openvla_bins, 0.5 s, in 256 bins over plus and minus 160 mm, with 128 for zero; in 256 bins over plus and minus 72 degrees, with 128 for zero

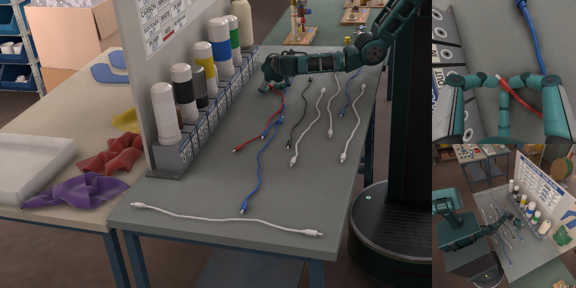R 198 -211 1996, -8 45 89, 30 86 -41, 21, tips 0 -19 136, 16 9 137, -17 10 137. Base. Camera 850, -12 -86 -50

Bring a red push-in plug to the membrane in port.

128 128 128 128 128 128 19 128 132 128 124 126 127 132 125 128 128 128 128
